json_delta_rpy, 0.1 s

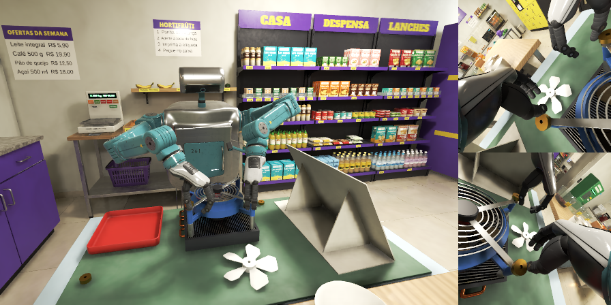R 655 -75 950, 0 0 -100, 58 81 0, 31, tips 7 23 124, 24 69 125, 7 69 125. L 663 81 950, 0 0 -100, -96 27 0, 27, tips 19 -27 124, 24 -69 125, 6 -69 125. Base. Camera 1263 -113 1291, -94 20 -28, 21 98 -1

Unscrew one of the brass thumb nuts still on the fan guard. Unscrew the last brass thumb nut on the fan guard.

{"right": {"position": {"x": -8.1, "y": 1.0, "z": -0.2}, "grip": 0.29, "thumb": {"thumb_x": 1.5, "thumb_y": 0.7, "thumb_z": 0.0}}, "left": {"position": {"x": -1.8, "y": 7.5, "z": -0.4}, "thumb": {"thumb_x": -1.5, "thumb_y": 0.2, "thumb_z": 0.1}}}
